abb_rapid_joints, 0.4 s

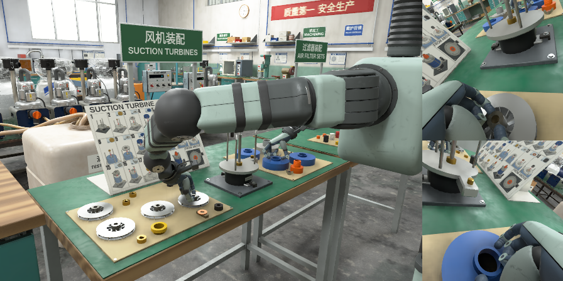R joints 94 55 57 85 21 -29 -79, 509 -226 26, -27 33 -91, 76 65 1, 27, tips 13 12 91, 13 67 91, 5 37 62, -8 34 56. L joints 84 56 69 85 31 -29 -90, 487 217 8, -30 -29 -91, -69 72 0, 9, tips 14 -23 90, 15 -53 92, 5 -36 62, -8 -34 55. Torso joints 743. Base. Camera -164 769 416, 70 -67 -26, -69 -73 1
T_ROB_R: MoveAbsJ [93.7,54.6,56.5,84.8,21.1,-29.5,-79.3], vmax, fine, tool0;
T_ROB_R: g_MoveTo 27.1;
T_ROB_R: Set_thumb [13.3,12.1,90.6];
T_ROB_R: Set_index [13.1,66.7,91.5];
T_ROB_R: Set_middle [5.2,37.0,62.4];
T_ROB_R: Set_ring [-8.3,33.6,55.6];
T_ROB_L: MoveAbsJ [84.3,55.7,69.1,84.7,30.7,-29.0,-89.8], vmax, fine, tool0;
T_ROB_L: g_MoveTo 9.4;
T_ROB_L: Set_thumb [14.0,-22.9,90.5];
T_ROB_L: Set_index [14.7,-53.3,91.6];
T_ROB_L: Set_middle [5.2,-36.5,61.6];
T_ROB_L: Set_ring [-8.2,-33.9,55.0];
Set_torso [742.6];
Set_base [0.0,0.0,0.0];

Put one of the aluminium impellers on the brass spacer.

T_ROB_R: g_MoveTo 26.8;
T_ROB_R: Set_thumb [13.1,12.0,90.9];
T_ROB_R: Set_index [12.9,66.4,91.5];
T_ROB_R: Set_middle [5.2,37.0,62.5];
T_ROB_R: Set_ring [-8.3,34.4,55.1];
T_ROB_L: MoveAbsJ [85.1,55.9,69.1,85.4,31.2,-28.9,-89.3], vmax, fine, tool0;
T_ROB_L: g_MoveTo 0.0;
T_ROB_L: Set_thumb [15.0,-35.2,85.1];
T_ROB_L: Set_index [16.7,-41.3,85.3];
T_ROB_L: Set_middle [5.3,-36.5,56.4];
T_ROB_L: Set_ring [-8.2,-33.9,52.0];
Set_base [0.0,-0.1,0.0];
